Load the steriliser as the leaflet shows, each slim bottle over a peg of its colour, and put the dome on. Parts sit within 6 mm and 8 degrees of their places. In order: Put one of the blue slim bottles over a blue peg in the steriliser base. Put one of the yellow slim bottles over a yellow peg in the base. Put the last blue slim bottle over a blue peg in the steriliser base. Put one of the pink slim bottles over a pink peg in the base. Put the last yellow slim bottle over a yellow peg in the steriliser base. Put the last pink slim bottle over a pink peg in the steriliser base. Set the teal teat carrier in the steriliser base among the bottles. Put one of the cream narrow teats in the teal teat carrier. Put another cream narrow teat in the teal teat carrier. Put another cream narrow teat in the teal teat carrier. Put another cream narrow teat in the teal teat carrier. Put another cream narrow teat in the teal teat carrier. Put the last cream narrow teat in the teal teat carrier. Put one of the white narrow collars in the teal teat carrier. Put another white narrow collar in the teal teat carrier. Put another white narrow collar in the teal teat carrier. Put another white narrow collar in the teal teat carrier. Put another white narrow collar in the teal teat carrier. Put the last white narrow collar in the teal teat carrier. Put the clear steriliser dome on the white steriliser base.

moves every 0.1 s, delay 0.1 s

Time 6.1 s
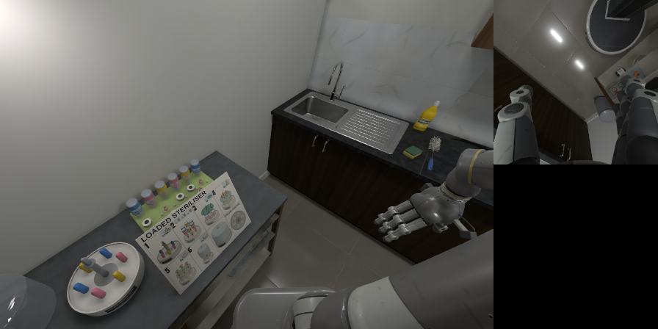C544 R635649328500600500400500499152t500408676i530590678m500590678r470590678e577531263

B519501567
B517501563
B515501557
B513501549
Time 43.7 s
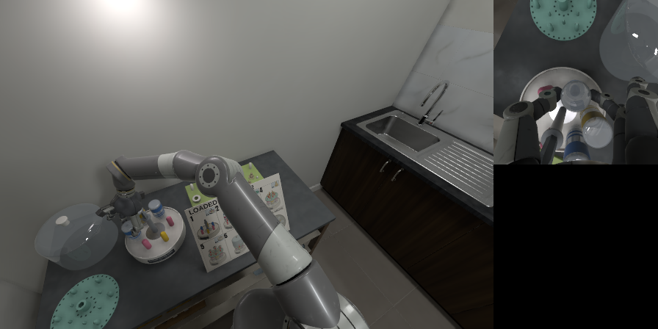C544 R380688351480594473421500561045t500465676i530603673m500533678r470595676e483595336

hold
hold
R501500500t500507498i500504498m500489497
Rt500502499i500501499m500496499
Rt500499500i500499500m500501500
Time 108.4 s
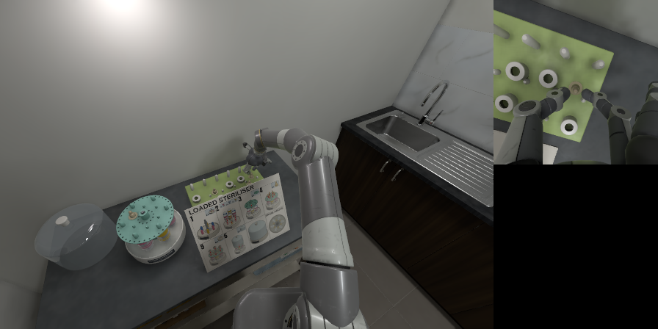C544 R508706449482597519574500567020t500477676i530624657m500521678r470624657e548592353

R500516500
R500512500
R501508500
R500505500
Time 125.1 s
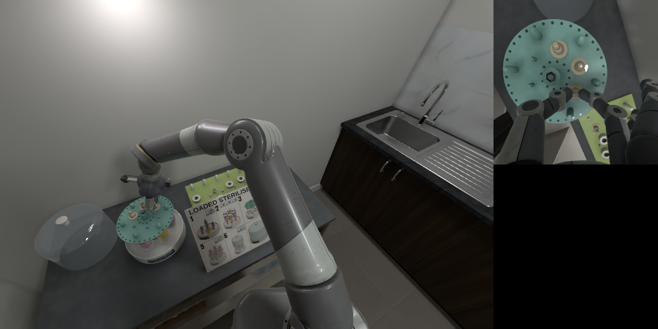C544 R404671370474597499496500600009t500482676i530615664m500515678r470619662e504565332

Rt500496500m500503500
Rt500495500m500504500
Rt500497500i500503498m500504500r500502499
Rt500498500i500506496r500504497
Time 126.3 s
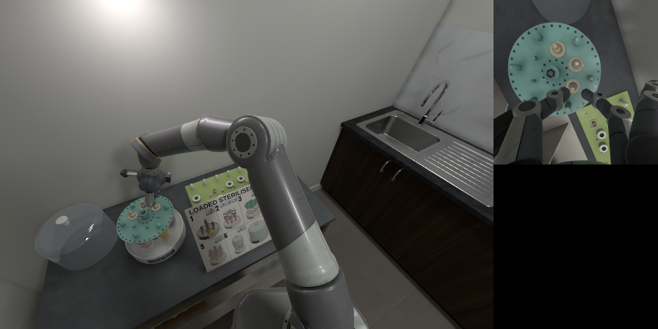C544 R407665372474597500497500600020t500478676i530622660m500520678r470625657e506562331

R531506533500507498500e515504510
R534515536500507498500
R535518535500507498500
R536518532500507498500
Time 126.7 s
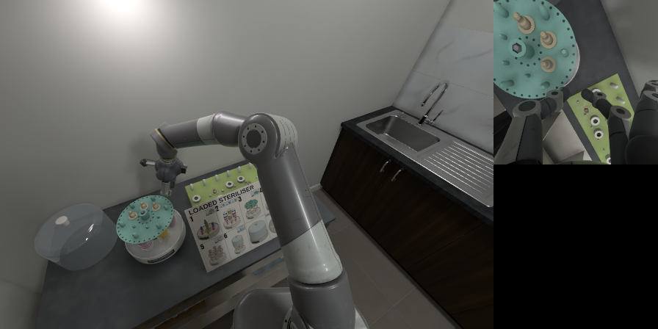C544 R420668387478597502507500600020t500478676i530622660m500520678r470625657e512563334

R536518531500507498500
R537518531500507498500
R537518530500507498500
R539518529500507498500
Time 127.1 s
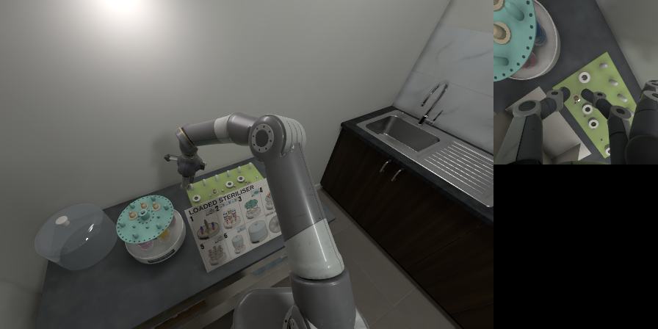C544 R437676401481598504518500598020t500478676i530622660m500520678r470625657e517567339

R540518528500507498500
R540518526500507498500e516511510
R540517525500507498500
R542518524499507498500
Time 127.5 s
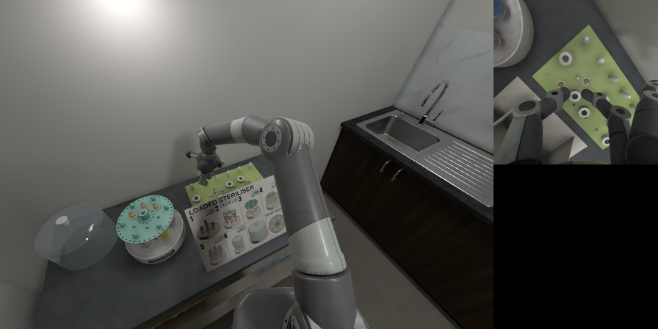C544 R455684413484599505529500596020t500478676i530622660m500520678r470625657e524571343

R543518523499507498500
R543518522500507498500
R544518521500507498500
R544517520500507498500
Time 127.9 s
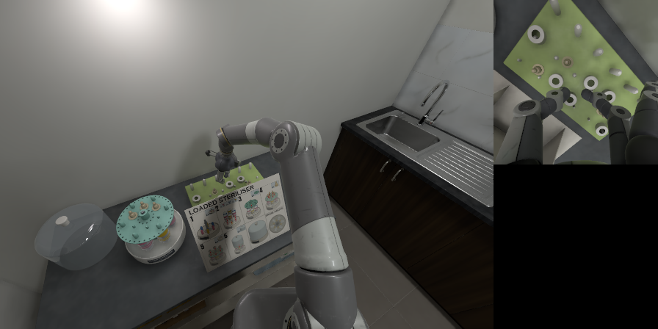C544 R474692423487599505539500592020t500478676i530622660m500520678r470625657e531576347

R544518518499507498500e517514507
R543517517499507498500e518514506
R543517515500507498500
R536514512500505498500
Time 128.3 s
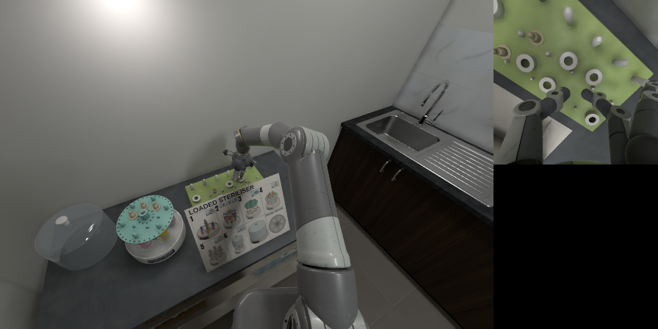C544 R494700431491599505549500587020t500478676i530622660m500520678r470625657e538583350

R526511508500504499500
R516506505500503499500
R509503502
R504502501
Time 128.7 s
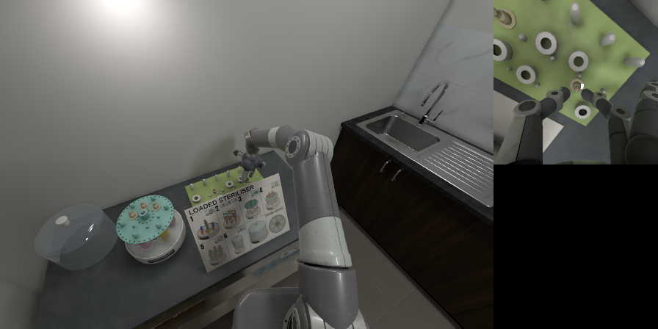C544 R504705434492600505553500585020t500478676i530622660m500520678r470625657e542586351

R502501501
hold
hold
hold
R501508500500501500500t500497500m500503500
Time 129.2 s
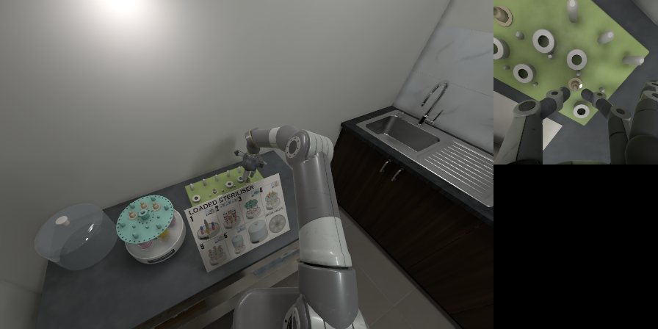C544 R505705435493600505553500585020t500478676i530622660m500520678r470625657e542587352

R501516501
R500517501
R500513500
R500508500
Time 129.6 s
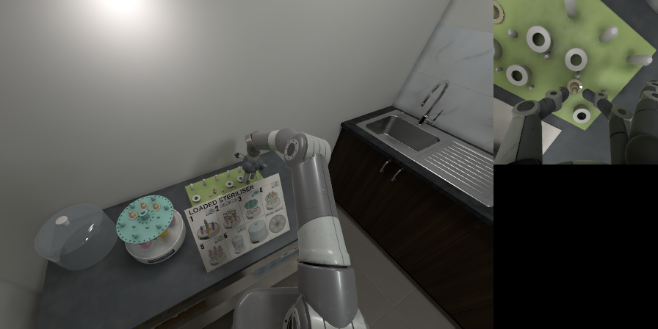C544 R506710435493600505554500584025t500475676i530622660m500523678r470625657e542590353

R500505500
R500503500
R500502499
hold
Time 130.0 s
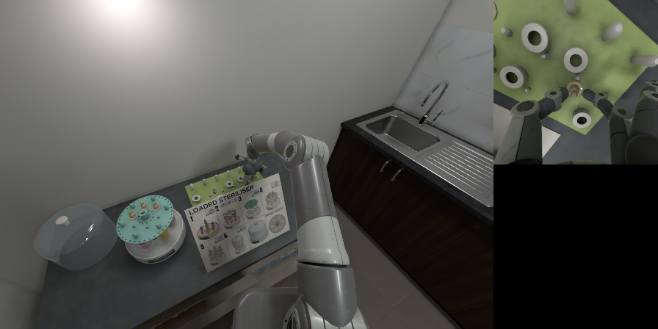C544 R506713435493600505554500584025t500475676i530622660m500523679r470625657e542592353

hold
hold
Rt500506500i500503497m500494500
hold
Rm500494500
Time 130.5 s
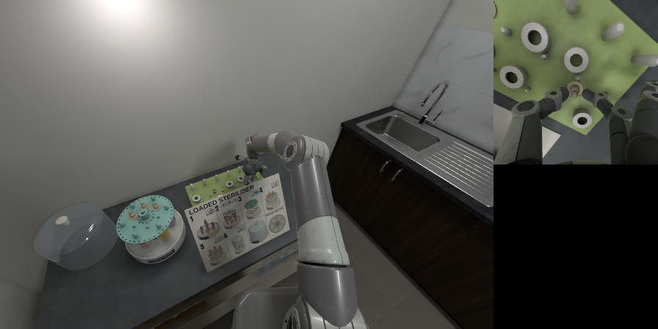C544 R506713435493600505554500584021t500477676i530621660m500521679r470625657e542592353

Rt500506500m500494500
Rt500505500m500494500
Rt500505500m500494500
Rt500501500m500497499
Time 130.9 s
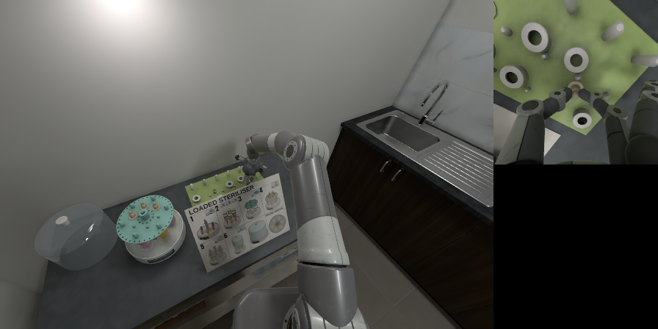C544 R506713435493600505554500584009t500483676i530621660m500515679r470625657e542592353

R500500500t500502499i500502498m500496498r500497503
R500496500i500501499r500496504
R500488500i500500499
R500475500i500500499r500497502
R500462499
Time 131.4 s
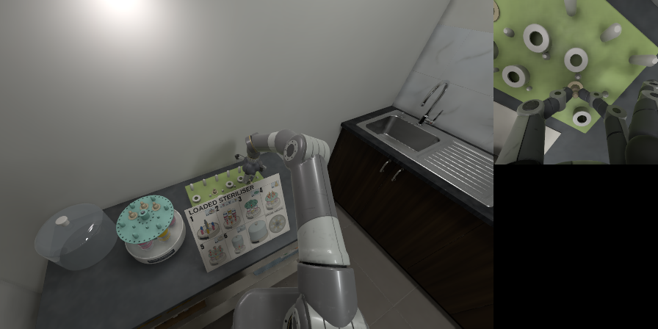C544 R506711435493600505554500584009t500483676i530619662m500514679r470622660e542590353

R495455496r500498502e503473489
R487455489499501500500i500504496r500496503
R479462482499503500500
R469472475500504500500r500498501
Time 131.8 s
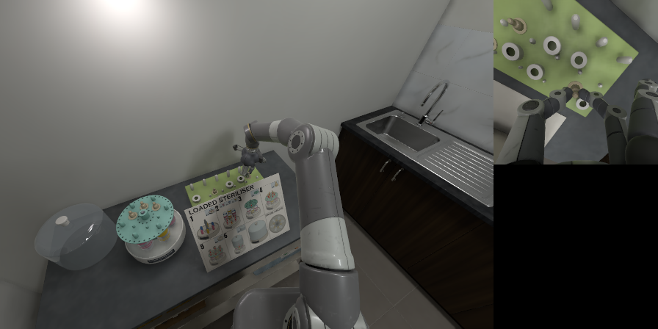C544 R503692432492600505555500584009t500483676i530614666m500514679r470619662e542578348

R462481470500505500500r500499501
R461484468499505500500
R461485468499505500500
R461485468499505500500
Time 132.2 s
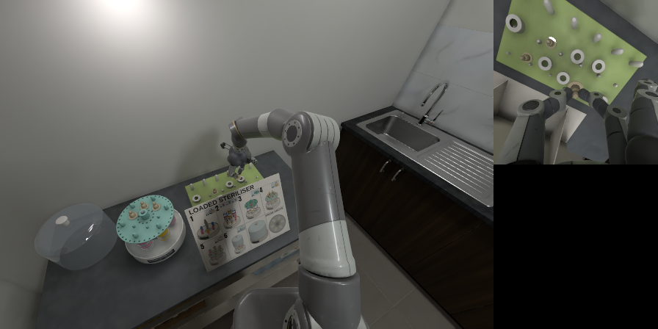C544 R487682420493600506561500579009t500483676i530614666m500514679r470616664e535566341

R461485467499505500500e483483485
R461485468500505500500e484485486
R462485469500505500500
R461484468500505500500
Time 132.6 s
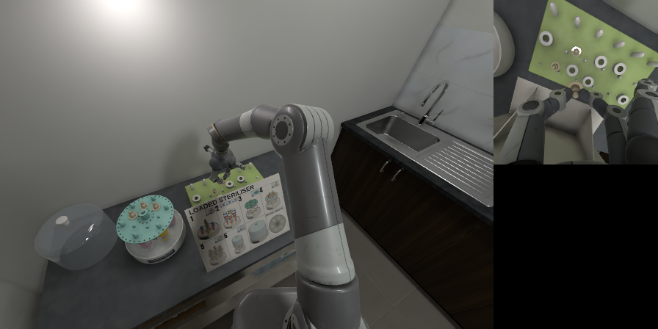C544 R470675406493600506567500574009t500483676i530614666m500514679r470616665e527557334

R461485468499505500500
R461485468499505500500
R461485468500505500500
R461485467500504500500
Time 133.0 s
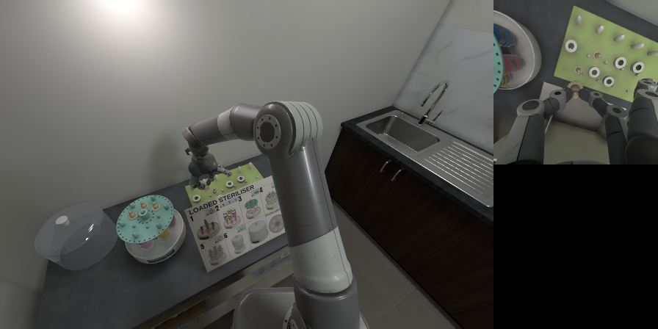C544 R452669391494600507573500568009t500483676i530614666m500514679r470616665e518552326

R461484468499504500500
R461485469499505500500e483496488
R461485469500505500500e483497488
R461485468500505500500
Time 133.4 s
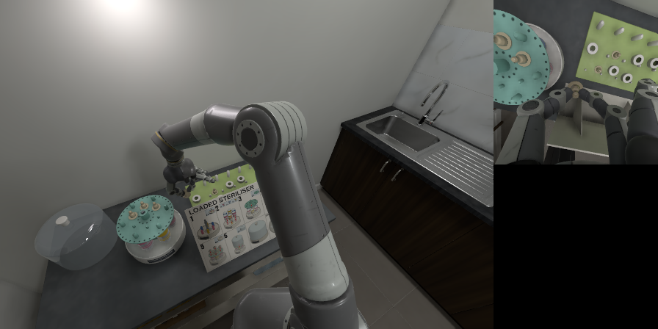C544 R434662377495600507578500563009t500483676i530614666m500514679r470616665e509549320

R462490468500505501500
R462500469500505501500
R469511474500504500500
R479519483500502500500
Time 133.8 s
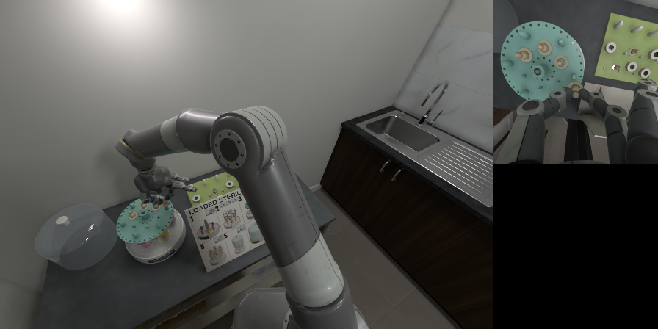C544 R417658363495600508583500556009t500483676i530614666m500514679r470616665e500549314

R489519491
R495512496500501501500
R498506497
R499503498500500500500
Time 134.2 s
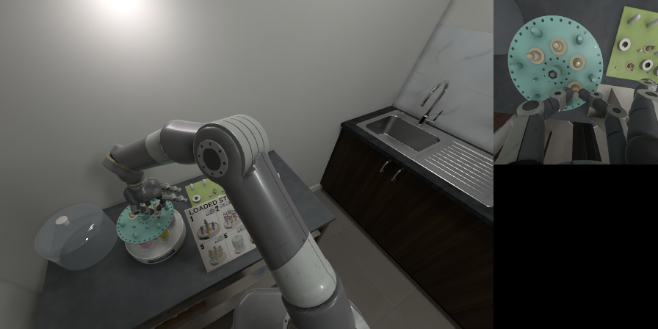C544 R411665358495600508584500554009t500483676i530614666m500514679r470615665e494553314

hold
R500500500
R500500500
hold
hold
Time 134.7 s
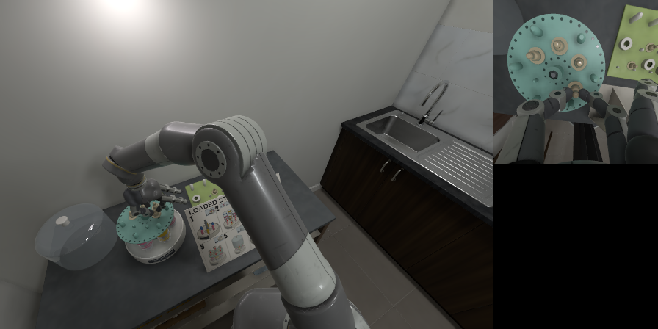C544 R410666357495600508584500554009t500483676i530614666m500514679r470615665e493553314

R501505500
R502511500
R501512500
R500508500
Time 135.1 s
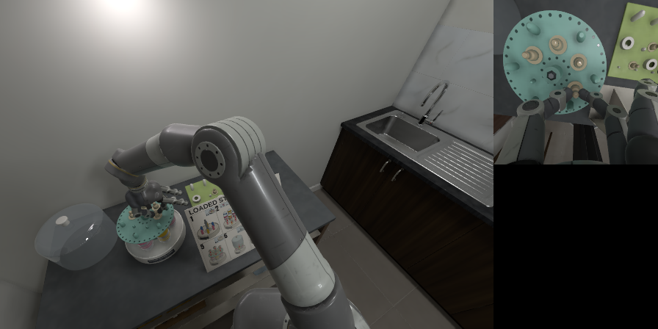C544 R411669357496600508584500554009t500483676i530614666m500514679r470615665e493554315

R500505500
R501503500
R501502500
R500501500
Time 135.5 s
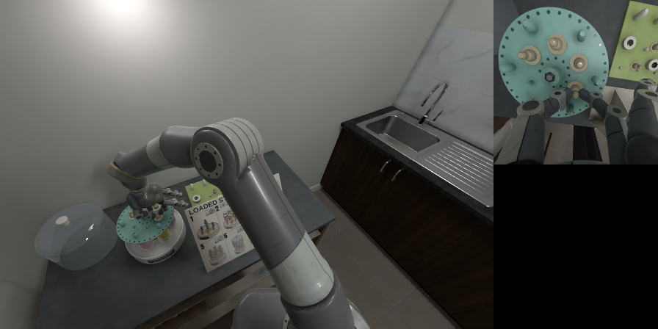C544 R411672357495600508584500554009t500483676i530614666m500514679r470615665e492555315

hold
R500500500
hold
hold
hold
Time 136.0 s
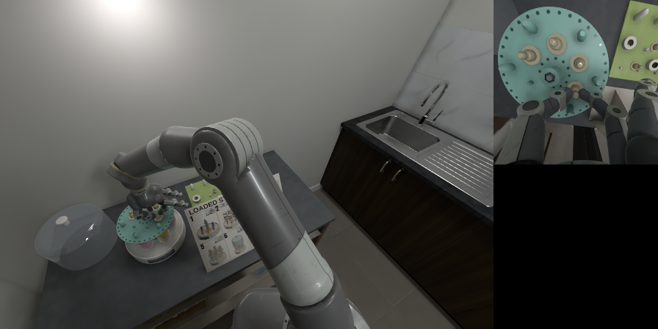C544 R410672357495600508584500554009t500483676i530614666m500514679r470615665e492555316

Rt500501499i500503498m500498499
Rt500501500i500501500m500499500
Rt500498500m500502500
Rt500497500m500503500
Rt500495500m500504500
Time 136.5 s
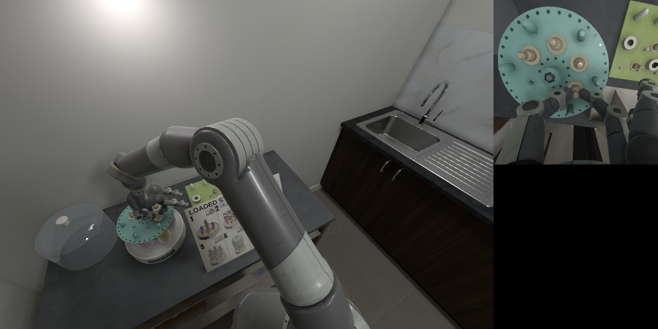C544 R410672357495600508584500554011t500482676i530614666m500516679r470615665e492555316

Rt500495500i500502499m500505500r500503498
Rt500497500i500507495r500506495
Ri500508494r500507494
Ri500507494
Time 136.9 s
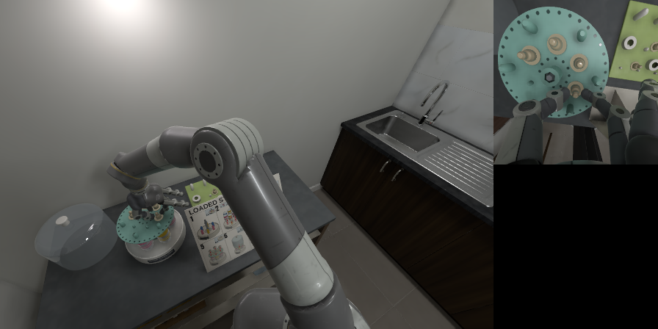C544 R410672357495600508584500554020t500477676i530619662m500520679r470619662e492555316

Rr500505496
R500496500i500503497
R501490500r500505496
R501479500m500500499e507493497
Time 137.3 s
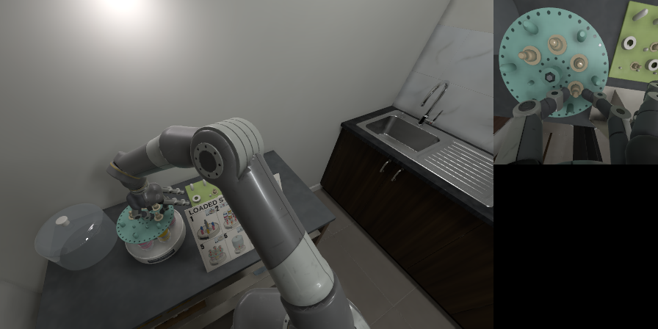C544 R410671357495600508584500554020t500477676i530623658m500521679r470623659e492555315

R501467500i500501499r500501499e510490495
R502468510500504500500r500501499
R506481525500510500500
R509499537501514500500
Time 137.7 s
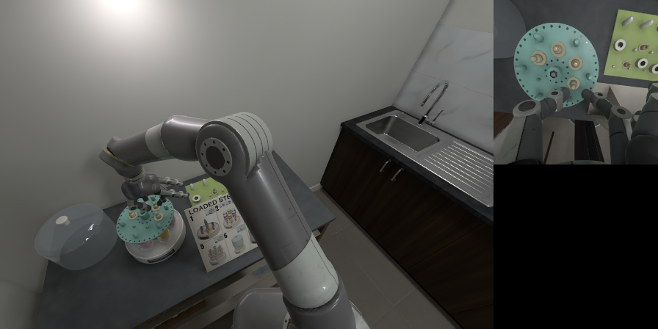C544 R411658361495600508587500550020t500477676i530624657m500521678r470623658e495551314

R512515541501516501500
R515524540501516501500
R517526540502516501500
R518527538502515501500
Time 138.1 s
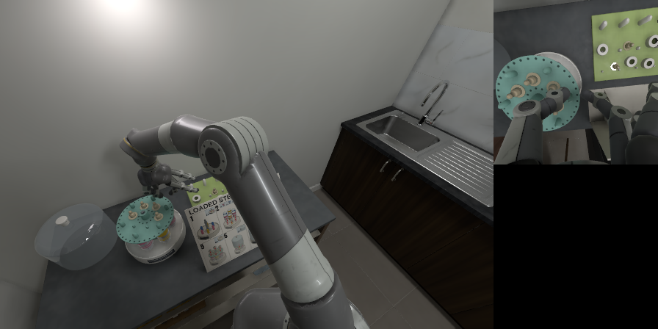C544 R417665378497599510596500527020t500477676i530624657m500521678r470623658e494557319

R520528537502515500500
R522528535502515500500
R523528533502515500500e502518517
R525528532502516500500
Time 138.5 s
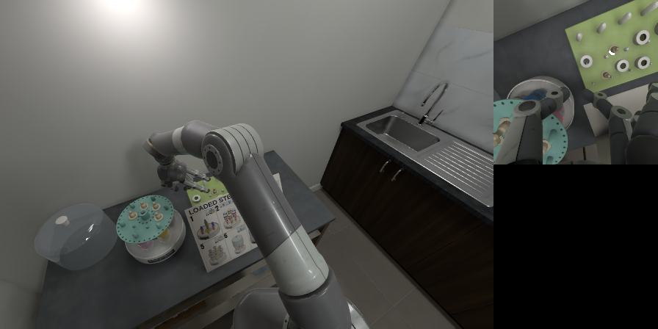C544 R427678395500599513600500504020t500477676i530624657m500521678r470623658e493565326

R528528532502516500500
R529528529502515500500
R531527528502515500500
R532527526502515500500
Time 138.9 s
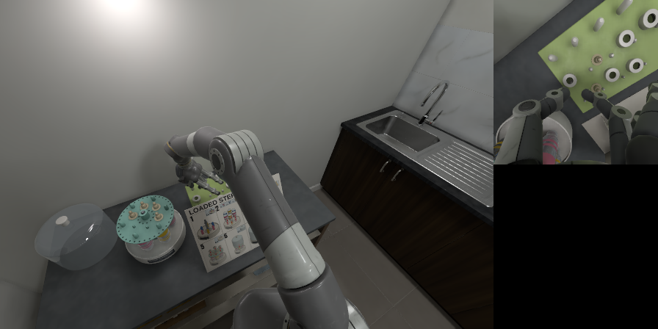C544 R439691408504599515598499479020t500477676i530624657m500521678r470623658e495574333

R532527524502515500500
R529524519502513500500
R523518514501510500500
R515511509501506500500
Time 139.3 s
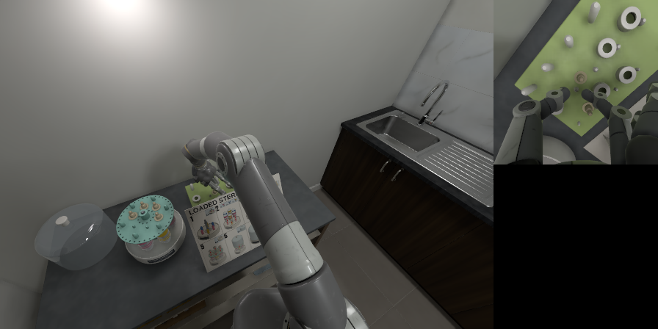C544 R453702418507599515591500459020t500477676i530624657m500521678r470623658e497581339

R509507505501503500500
R505504503500502499500
R503502502
hold
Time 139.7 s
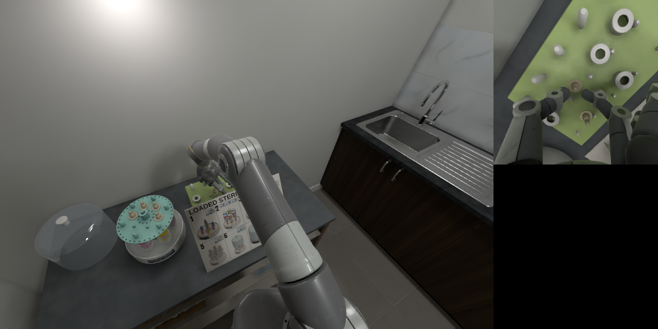C544 R456705420508598515589500454020t500477676i530624657m500521678r470623658e497584340

hold
hold
R500508500501501500500t500498499m500502500
R501516500
R501517499t500498500
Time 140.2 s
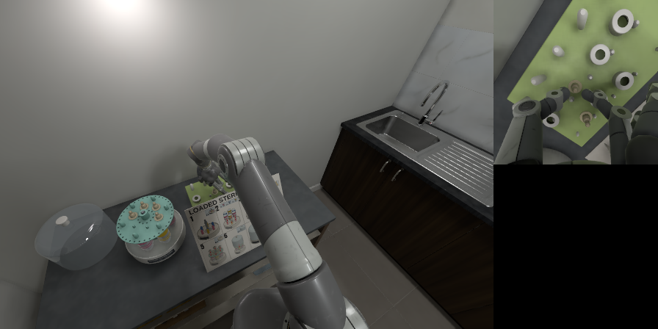C544 R456706421508598516589500454021t500477676i530624657m500521678r470623658e497585341

R500512500e503507504
R500508500500500501500e503506504
R500504501e501503501
R499502499e500501500
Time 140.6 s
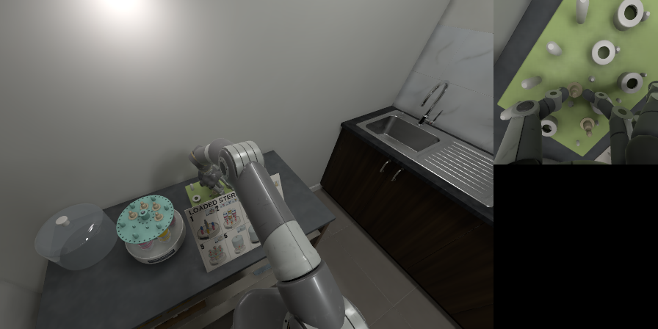C544 R457712421508598516588500453024t500475676i530624657m500523678r470623658e497588342

R500501499
hold
hold
hold
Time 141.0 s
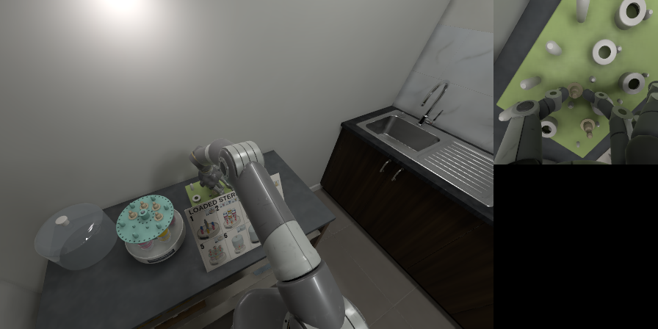C544 R457713420508598516588501453025t500475676i530624657m500523678r470623658e497588342

Rt500504500m500496500
Rt500505500
Rt500505500m500495500
Rt500505500m500495500
Rt500505500m500495500
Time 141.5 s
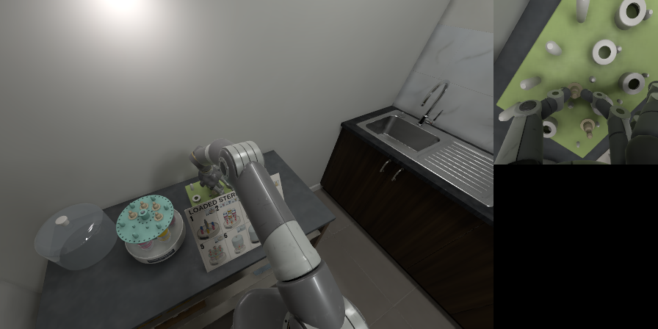C544 R457713420508598516588501453016t500479676i530624657m500518678r470623658e497588342

R500500500t500505500m500495500
Rt500505500m500495500
Rt500501499m500498499r500501499
R500499500t500501499i500496503m500497499r500499500
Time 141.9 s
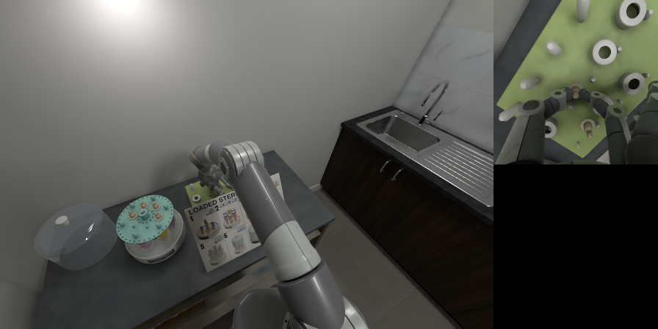C544 R457713421508598516588501453009t500483676i530624657m500515679r470623658e497588342

R500493500i500494505r500498501
R499484499i500494505r500498501
R497472495500498500500t500503499i500495504r500501499
R493464490500496500500
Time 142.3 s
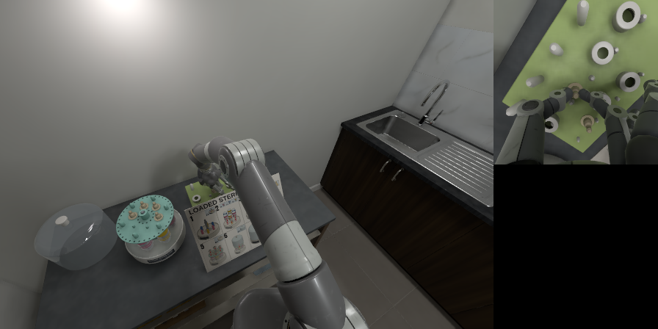C544 R456708420508598516589501454009t500483676i530619662m500515678r470616664e497586341

R484464482500493500500
R475468474500490499500
R470470471499488499500
R468471471499488499500
